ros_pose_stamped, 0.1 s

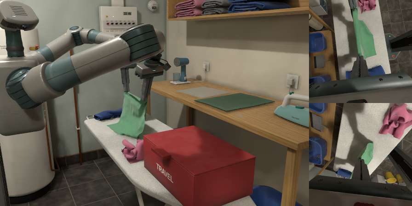R 566 -122 1066, -6 33 -94, -97 -25 -2, 2. L 566 103 1062, -6 -30 -95, -100 0 6, 2. Base. Camera 38 -1261 1369, 44 86 -25, 89 -46 -2
right_pose: {position: {x: 0.5659, y: -0.1222, z: 1.0656}, orientation: {x: -0.779, y: 0.602, z: 0.129, w: 0.115}}
right_gripper: {position: 0.0019}
left_pose: {position: {x: 0.5659, y: 0.1032, z: 1.0625}, orientation: {x: 0.701, y: -0.696, z: 0.086, w: 0.128}}
left_gripper: {position: 0.0023}
base: {forward: 0.0000, left: 0.0000, turn_left: 0.000}

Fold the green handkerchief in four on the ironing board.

right_pose: {position: {x: 0.5929, y: -0.1226, z: 1.0437}, orientation: {x: -0.780, y: 0.604, z: 0.126, w: 0.102}}
right_gripper: {position: 0.0000}
left_pose: {position: {x: 0.5928, y: 0.1036, z: 1.0396}, orientation: {x: 0.703, y: -0.696, z: 0.072, w: 0.126}}
left_gripper: {position: 0.0009}
base: {forward: 0.0000, left: 0.0001, turn_left: 0.000}
